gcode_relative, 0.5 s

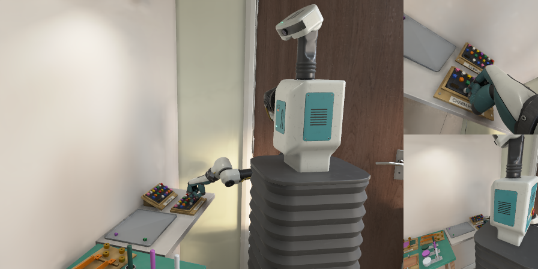R 346 -356 862, 21 -1 -98, 86 -48 19, 0, tips 21 44 80, 17 47 124, 6 44 75, -10 40 66, -22 39 59. Base. Camera 451 1013 1445, -11 -98 -19, -99 11 0

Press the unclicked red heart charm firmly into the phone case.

G91 G1 X10.9 Y-21.5 Z7.1
M100 (index) 0.2 -1.2 -0.3
